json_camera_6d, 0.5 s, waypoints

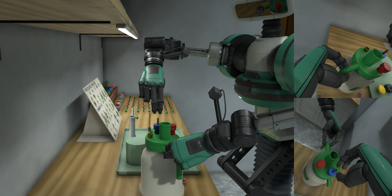R 33 32 835, 1 98 21, -10 21 -97, 14, tips 16 31 124, 24 61 125, 7 59 125, -10 40 66, -21 39 60. L 86 150 737, -9 40 91, 96 -21 18, 11, tips 16 -34 124, 24 -60 125, 9 -60 125, -10 -43 56, -22 -41 51. Base. Camera 474, 1 -98 -20
{"right": {"position": [0.033, 0.032, 0.835], "rotation": [0.995, 0.012, -0.099, -0.100, 0.212, -0.972], "gripper": 0.014, "thumb": [0.016, 0.031, 0.124], "index": [0.024, 0.061, 0.125], "middle": [0.007, 0.059, 0.125], "ring": [-0.010, 0.040, 0.066], "little": [-0.021, 0.039, 0.060]}, "left": {"position": [0.086, 0.150, 0.737], "rotation": [-0.260, -0.895, 0.363, 0.962, -0.206, 0.180], "gripper": 0.011, "thumb": [0.016, -0.034, 0.124], "index": [0.024, -0.060, 0.125], "middle": [0.009, -0.060, 0.125], "ring": [-0.010, -0.043, 0.056], "little": [-0.022, -0.041, 0.051]}, "base": [0.000, 0.000, 0.000]}

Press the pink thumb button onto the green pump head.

{"right": {"position": [0.034, 0.032, 0.835], "rotation": [0.995, 0.017, -0.097, -0.098, 0.207, -0.973], "gripper": 0.000, "thumb": [0.015, 0.037, 0.124], "index": [0.024, 0.053, 0.125], "middle": [0.007, 0.051, 0.125], "ring": [-0.010, 0.041, 0.066], "little": [-0.021, 0.039, 0.059]}, "left": {"position": [0.086, 0.150, 0.737], "rotation": [-0.261, -0.891, 0.371, 0.961, -0.201, 0.191], "gripper": 0.000, "thumb": [0.020, -0.066, 0.110], "index": [0.021, -0.044, 0.119], "middle": [0.005, -0.042, 0.116], "ring": [-0.010, -0.043, 0.055], "little": [-0.021, -0.041, 0.052]}, "base": [0.000, 0.000, 0.000]}
